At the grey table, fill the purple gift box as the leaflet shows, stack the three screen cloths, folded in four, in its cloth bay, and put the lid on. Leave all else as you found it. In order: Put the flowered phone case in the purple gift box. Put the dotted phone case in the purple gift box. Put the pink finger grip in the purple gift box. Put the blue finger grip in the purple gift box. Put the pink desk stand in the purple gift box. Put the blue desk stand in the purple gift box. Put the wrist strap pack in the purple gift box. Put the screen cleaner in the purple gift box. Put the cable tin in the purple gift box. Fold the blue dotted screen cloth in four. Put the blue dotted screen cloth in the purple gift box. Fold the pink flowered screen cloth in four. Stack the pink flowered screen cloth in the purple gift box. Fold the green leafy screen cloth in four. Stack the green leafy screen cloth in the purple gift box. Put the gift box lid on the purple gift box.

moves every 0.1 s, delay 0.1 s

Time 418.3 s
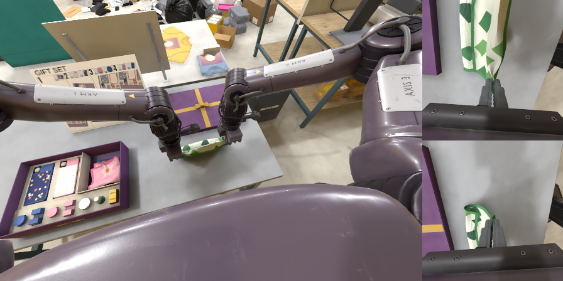C560 R512648333500600500530500405003e577543320 L461648317500600500531500405003e403542289 E486560

R500473493 L499473495
R500473493500501499500 L499474495500501500500
R500474493e501485497 L500474495e497482495
R500474492500501500500e501481496 L500474494500501500500e499483495
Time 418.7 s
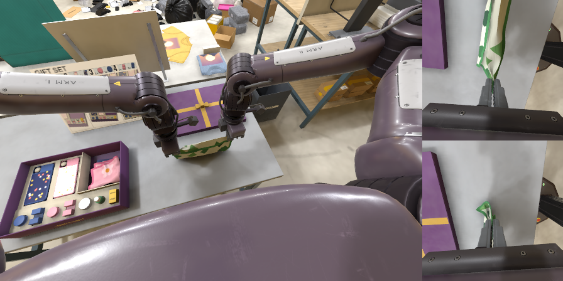C560 R512634330500600500529500404003e579538319 L461635315500600500529500404003e400535286 E486560

R501476489500501500500e502478494 L501475491e498486495
R502477486500501500500e502478493 L501477488500501500500e499483494
R503479484499501500500e503479492 L502479485e501479493
R503480482499501500500e504484492 L503480483500501500500e500482493
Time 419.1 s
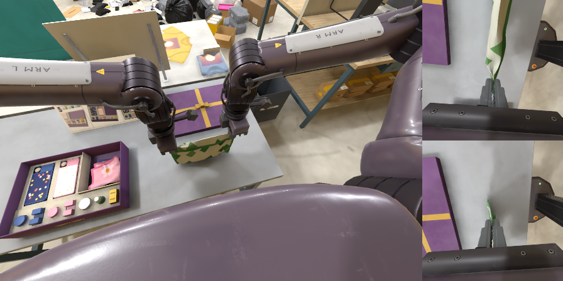C560 R513624326500600500528500404003e581529316 L462624312500600500528500404003e399528283 E486560

R504483482500501500500 L503482483
R503485484 L502485485499501500500
R502489488 L501489488e500492496
R501492491500501499500e499492497 L501492491500501500500e501490496
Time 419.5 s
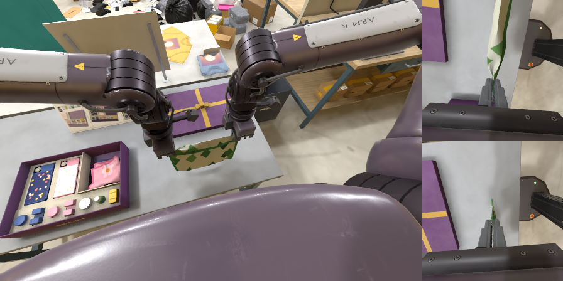C560 R514616319500600500526500404003e584523313 L463616305500600500527500404003e398521281 E486560

R501496494e498493498 L501496494e501494497
R500498497500500500500e499497499
L500499499
hold
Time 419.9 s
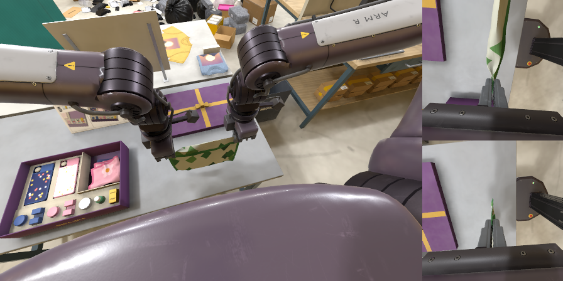C560 R515614317500600500526500403003e584521311 L463614303500600500526500403003e399518279 E486560

hold
hold
hold
hold
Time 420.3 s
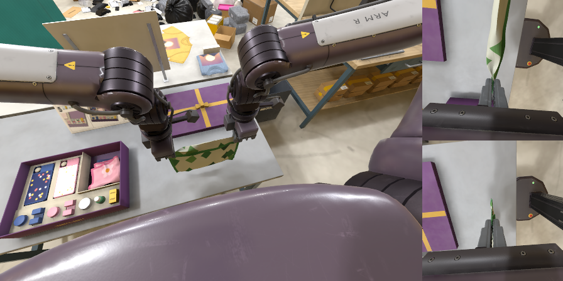C560 R515614317500600500526500403003e584521311 L463614303500600500526500403003e398518279 E486560

hold
hold
hold
hold
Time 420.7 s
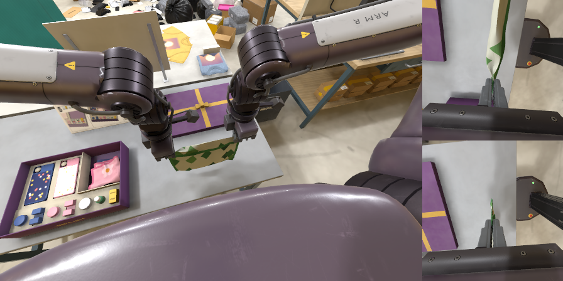C560 R515614317500600500526500403003e584521311 L463614303500600500526500403003e399518279 E486560

hold
hold
hold
hold
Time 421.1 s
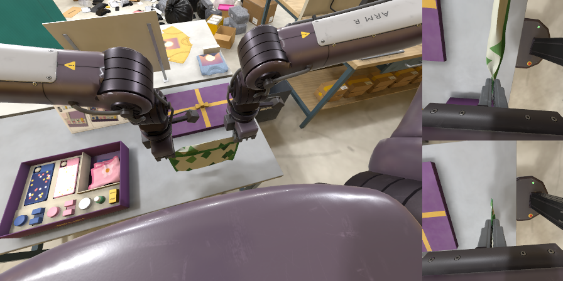C560 R515614317500600500526500403003e584521311 L463614303500600500526500403003e399518279 E486560

hold
hold
R500504497 L500504497
R501508494 L501509494
R501512492 L502512492
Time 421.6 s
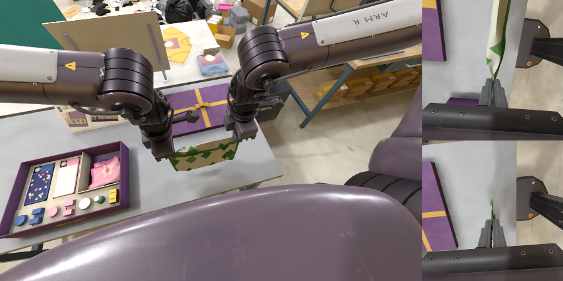C560 R515615316500600500526500403003e584521311 L463615303500600500526500403003e399519279 E486560

R501515492 L501514492
R501517493 L501517493
R501517496 L500518496
R500516501 L499516501
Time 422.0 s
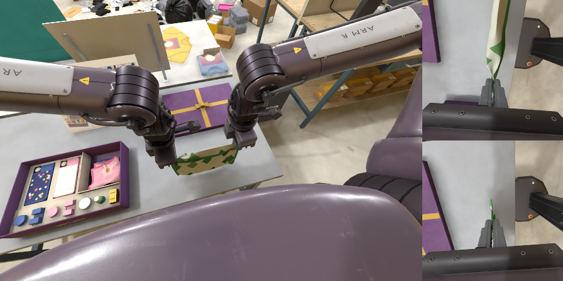C560 R516621314500600500526500403003e584525313 L464621300500600500526500403003e399522282 E486560

R498513506 L498513506
R496509512 L496509512
R495506515 L495506516
R495505516e491500504 L495506516e503501502
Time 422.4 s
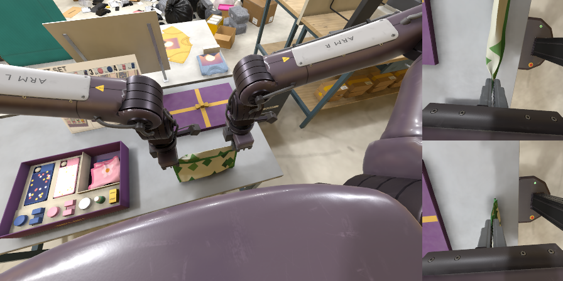C560 R515627316500600499526499403003e582528315 L464627302500600500526500403003e400526284 E486560

R495507516 L495507515
R495509515 L495509515
R496511513 L496511514
R496512514 L496512514
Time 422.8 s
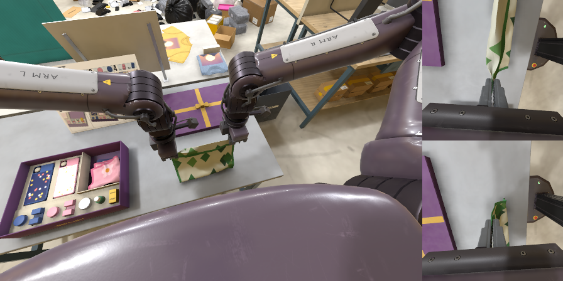C560 R513631324500600499526499403003e578528317 L461631310500600500526500403003e401527285 E486560

R496512514 L496512513
R496511514 L496512513
R496512513 L495512514
R496512513 L495512513
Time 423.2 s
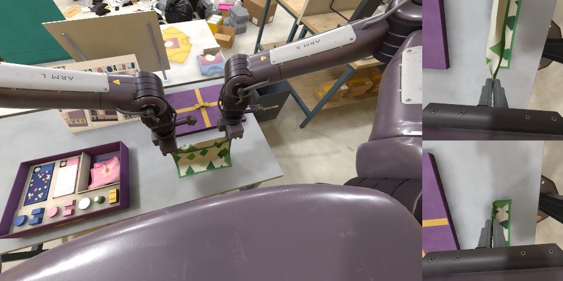C560 R511636331500600499526499403003e575532319 L460637317500600500526500403003e402531287 E486560

R496512513 L496511513
R495511514 L496511514
R496510515e487504505 L495510515
R496509516 L495509515
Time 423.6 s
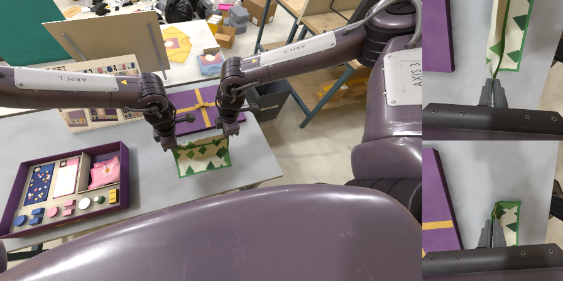C560 R510641336500600499526499403003e571535321 L458641323500600500526500403003e404534288 E486560

R495508515 L496509516
R495508515 L495508516e511504506
R495507516 L495507516
R496508516 L496507516
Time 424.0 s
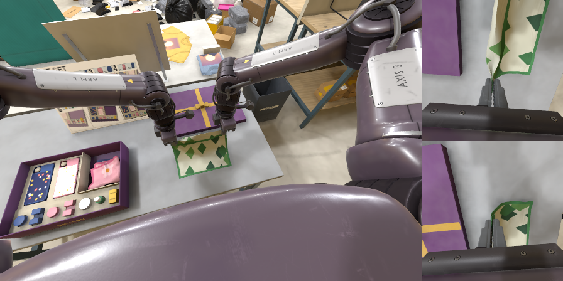C560 R507646345500600499526499403003e566537323 L456647331500600500526500403003e407537290 E486560

R496508516 L495508515
R495508516 L495509515
R496509513 L495509514
R497511509 L497511509
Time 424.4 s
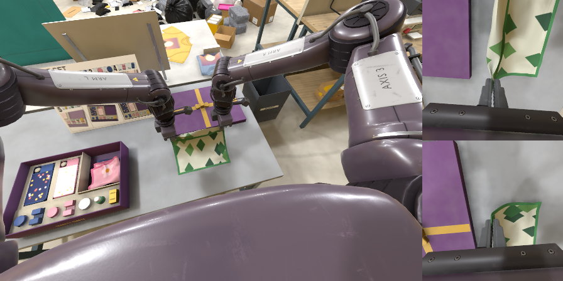C560 R505650352500600499526499403003e561540324 L454650339500600500526500403003e411540292 E486560

R498511504 L499511504
R500509501 L499510501
R500507500 L499507500
R500504499 L500504499
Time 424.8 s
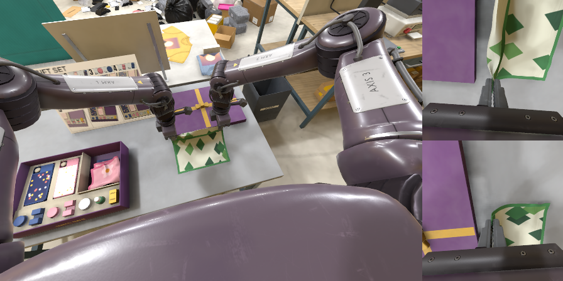C560 R505655355500600500526500403003e559543325 L453656342500600500526500403003e413544293 E486560

hold
hold
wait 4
R500498499
hold
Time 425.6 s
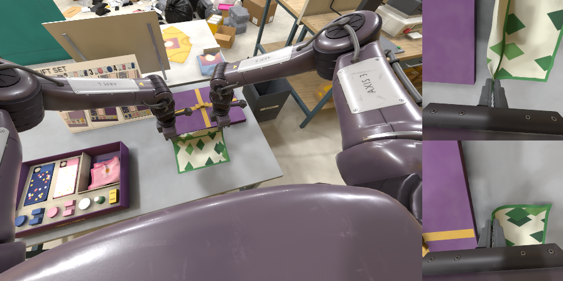C560 R505657355500600500526500403003e558544325 L453657342500600500526500403003e413545294 E486560

hold
hold
R500501495 L500501495
R501503492 L501503492
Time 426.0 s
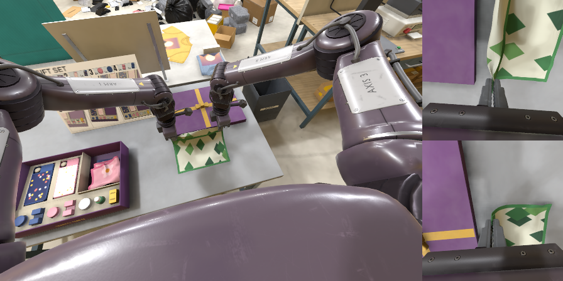C560 R505656355500600500526500403003e558544325 L453657342500600500526500403003e413545294 E486560

R502505490 L502504489
R503505488e500501500 L503504487
R504504485 L503504486
R504503485 L503503485
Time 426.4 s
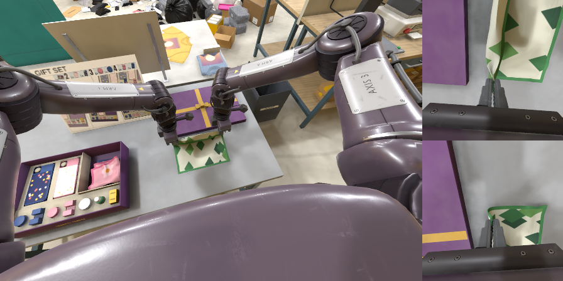C560 R506659351500600500526500403003e560545325 L454659337500600500526500403003e412546293 E486560

R504504485 L503503485
R504504485 L504504485
R504504485e507508499 L504505485
R504505485e508512499 L503506486e500502500
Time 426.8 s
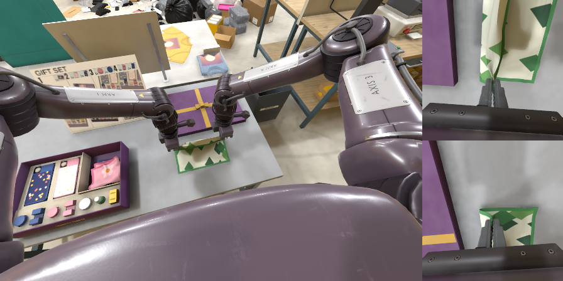C560 R508661345500600500526500403003e563545325 L456661331500600500526500403003e410546292 E486560

R503506486e506512500 L503506486
R503507487e505513499 L503506486
R503507486e507514498 L503507486
R504507486 L503508486
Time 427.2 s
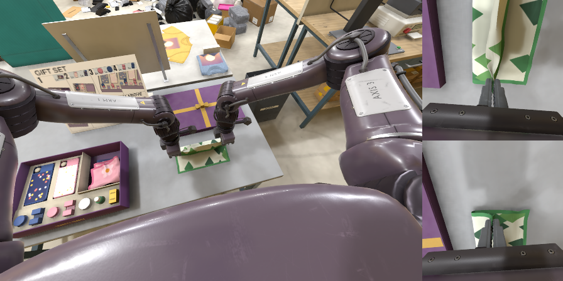C560 R509663340500600500526500403003e566550324 L457663326500600500526500403003e409547292 E486560

R502507487 L503508488
R502509489e500504500 L502508489e499511499
R502509493e498507500 L501509492e497514498
R500509497 L500509497e499514499
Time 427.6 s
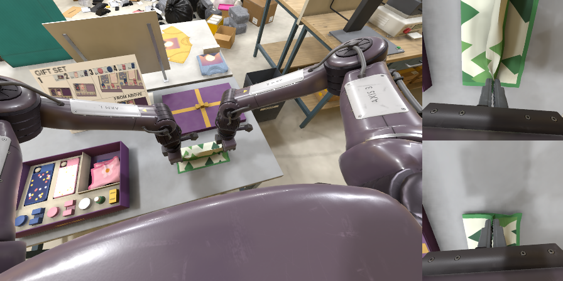C560 R510668334500600500526500403003e568553323 L458668321500600500526500403003e408551292 E486560

R499507500 L499508500
R499505501 L499505501
L500502500
L500500499
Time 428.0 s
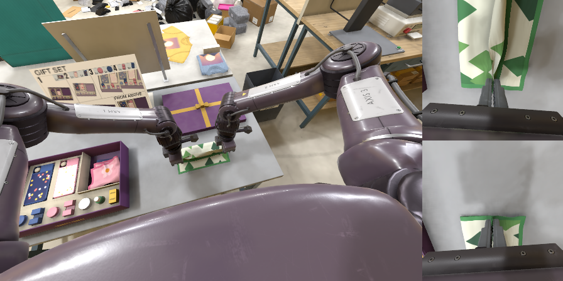C560 R510671335500600500526500403003e568555323 L458671321500600500526500403003e408554292 E486560

hold
hold
R500500499 L499500499
R500501499 L499501499
R500501499 L500501499
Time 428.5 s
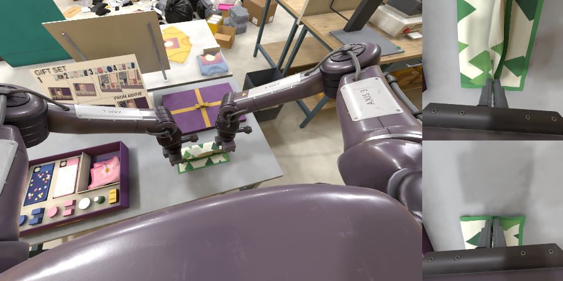C560 R510671335500600500526500403003e568556323 L458671321500600500526500403003e408554292 E486560

R500501499
R500501499500500500510 L500500499500500500510
R500500499500500500508 L500500499500500500508
hold
hold
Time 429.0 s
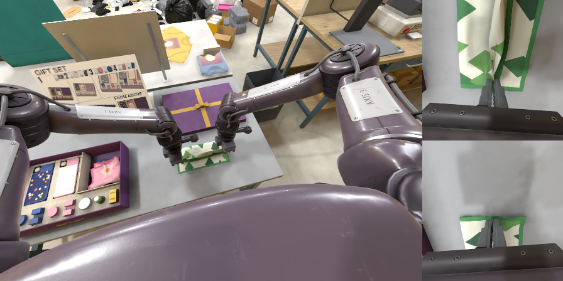C560 R510671335500600500526500403003e568556324 L458671321500600500526500403003e408555292 E486560

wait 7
R500501499
hold
hold
R500500499
hold
hold
R500501499
hold
hold
R500500499
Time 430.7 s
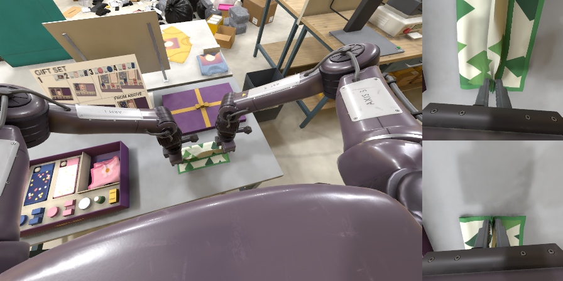C560 R510671335500600500526500403010e568556323 L458671321500600500526500403011e408555292 E486560

hold
hold
R500501499
hold
hold
R500500499
hold
R500501499
hold
hold
R500500499
hold
hold
R500501499
hold
hold
R500500499
hold
R500501499
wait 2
R500500499
hold
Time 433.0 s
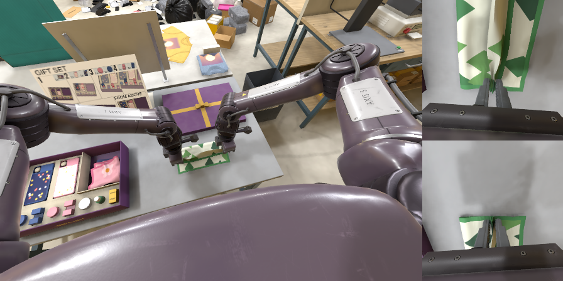C560 R510671335500600500526500403010e568556324 L458671321500600500526500403011e408555292 E486560

hold
R500501499
hold
R500500499
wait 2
R500500498500500500506 L500500498500500500505
R501500497 L500500497
R501501496500500500511 L500500496500500500510
R501500495 L500500495
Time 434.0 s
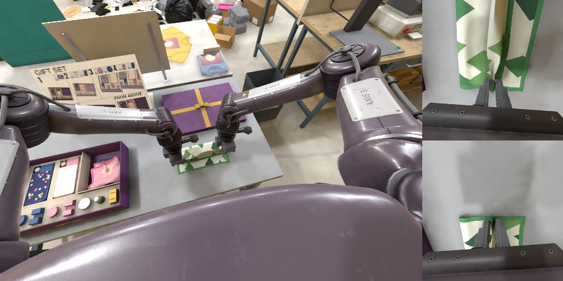C560 R510671334500600500526500403011e568556323 L458671320500600500526500403018e408555292 E486560

R502500495500500500509 L500500496500500500505
L500500496
R501500497500500500505 L500500496500500500505
R501501496 L500500496
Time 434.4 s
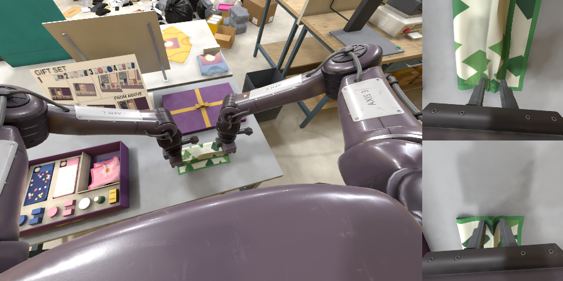C560 R511671333500600500526500403031e569556323 L459671319499600500526500403031e408555292 E486560

R502501496500500500505 L500500496500500500505
R502500495 L500500495
R502500495500500500505 L500500496500500500505
R501501496 L500500496
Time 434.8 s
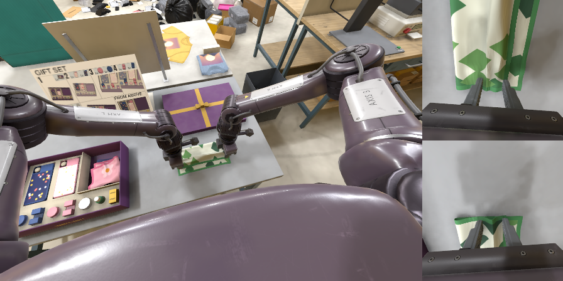C560 R511671332500600500526500403036e570556323 L459671318499600500526500403036e407555291 E486560

R501501496500500499505 L500500496500500500505
R501500495 L500500496
R501501496 L500500496
R502501496 L501500495
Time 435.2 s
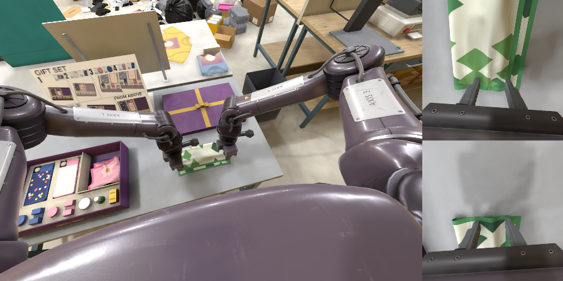C560 R512671330501600500526500403046e570556323 L459671316499600500526500403046e407555291 E486560

hold
R501501497
R501501498499500500503 L499501499500500500503
hold
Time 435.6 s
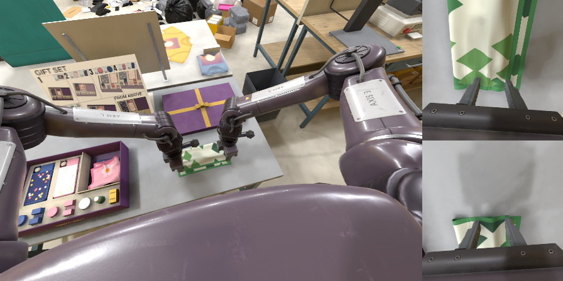C560 R512671330500600500526500403046e570556323 L459671316499600500526500403046e407555291 E486560

R500501498500500500500
hold
hold
hold
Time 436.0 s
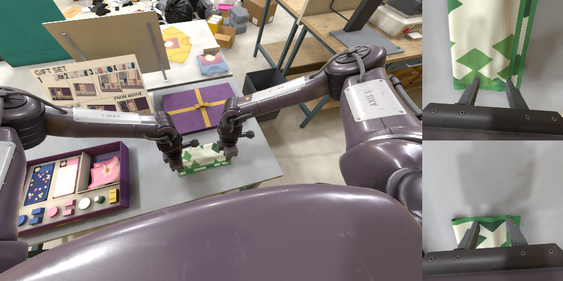C560 R512671329500600500526500403049e571556323 L459671316500600500526500403048e407555291 E486560

L500500499500500500497
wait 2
R500492500 L499492500500500500509
R500483501 L499483501
R499479502 L499479502501499499500
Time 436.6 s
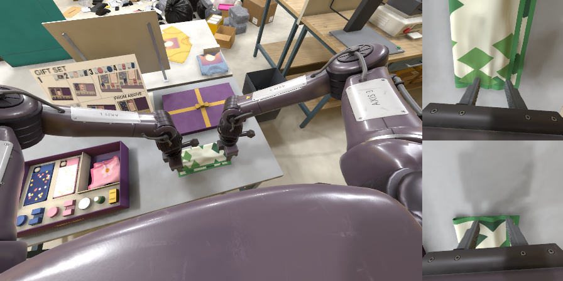C560 R512669329500600500526500403049e571556322 L459669316499600500526500403045e406554291 E486560

R500481501 L500480500
R499487500 L499487500500500500500
hold
hold
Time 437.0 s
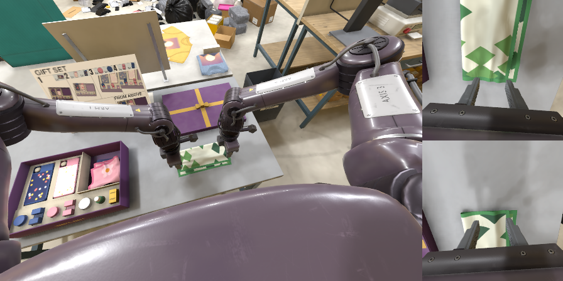C560 R512662330500600500526499403049e573552322 L459662316500600500526500404048e404550290 E486560

hold
hold
hold
R502496500 L500500499500504500500
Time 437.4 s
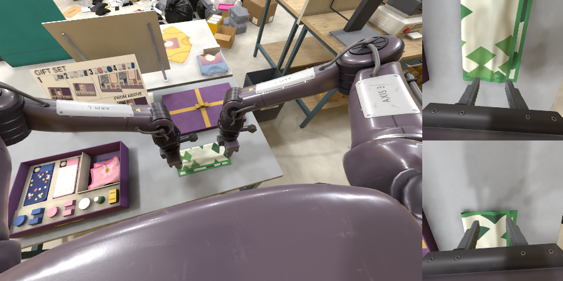C560 R512662330500600499526499403049e573552322 L459662316500600500526500404048e404550290 E486560

R505492501 L501500499500509500504
R508489502 L501500500500512500500
R510488502500500500503 L501500501500514500507e506494504
R511486502 L501500501501516500500
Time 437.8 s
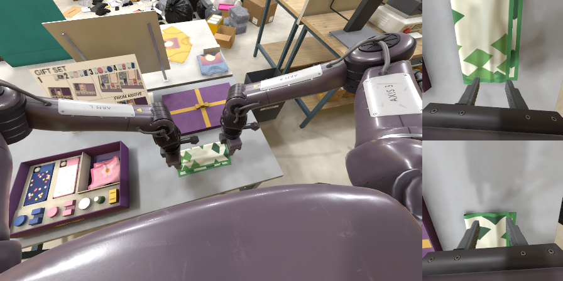C560 R514660331500600500526500403049e576550321 L459663317500600500515500401048e405549290 E486560

R511485502500500500504 L500500500501517500509
R511486503 L501500500500518500500e501501502
R511486503 L500500500500518500500e500505500
R511486503e509491495 L500500500500517500500
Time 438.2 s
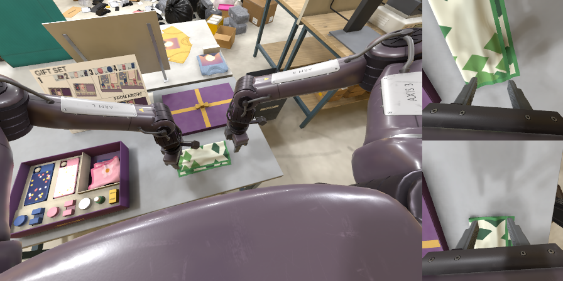C560 R519654333500600500526500403053e581547319 L459663317500600500489500401057e406548291 E486560

R512487504500500500503e508490495 L501500500500517500505
R513488504 L501500501500517500500
R513488504 L500500501500517500500e500503501
R513489504 L501500501500518500500
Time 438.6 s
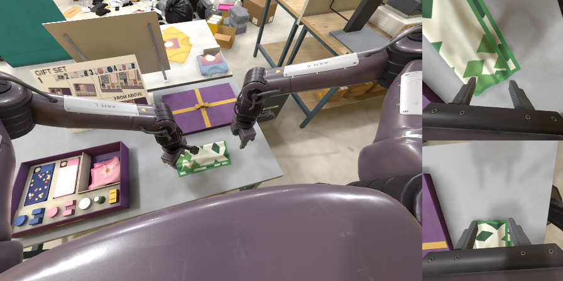C560 R525648335500600499526499403056e586543316 L460664318500600500460500409062e408547292 E486560

R513490504 L500500500500518500505e501503501
R514490505 L500500500501517500500
R515490505500500499503 L500501500500517500500
R514490506 L500502500500517500500e502504501
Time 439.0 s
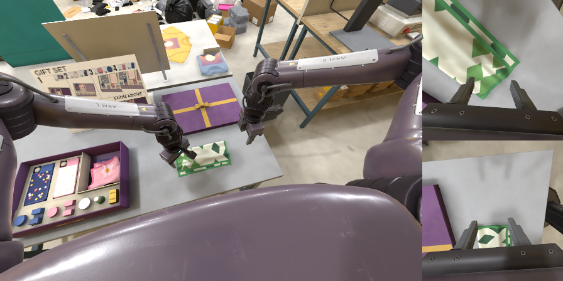C560 R532643338500600499526499403056e592541312 L460664319500600500436500423067e408548292 E486560

R514491506 L500502501501517499503e498508500
R515491505 L500503500501517499500
R514491505501500500500 L501504500500517499500
R515492505 L501505500500518499500e502506501
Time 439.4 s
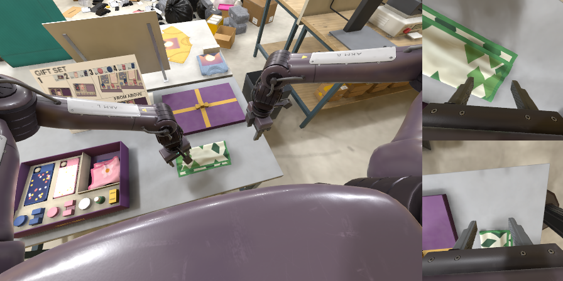C560 R538640341500600499526499403059e596540308 L461665319501600500418501442070e408549292 E486560

R515491505500500500500 L501504501501517499500e498510499
R513492505 L500504500501515499500
R511493504 L500504500501513499503
R508494502 L500503499500511500500
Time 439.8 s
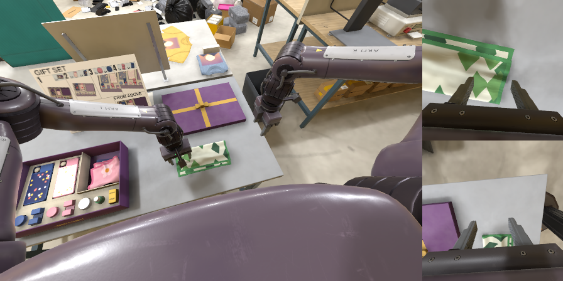C560 R545636344500600500526500403059e600539304 L461667320502600501407502465070e408551292 E486560

R506495502 L500502499500508500500e501505500
hold
hold
R499500498
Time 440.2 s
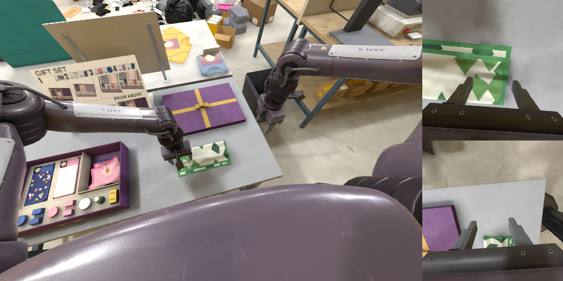C560 R547635345500600500526500403059e601539303 L461669320502600501404502474073e408553292 E486560

L499499499
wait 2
L499501499
L499505499
L500505499
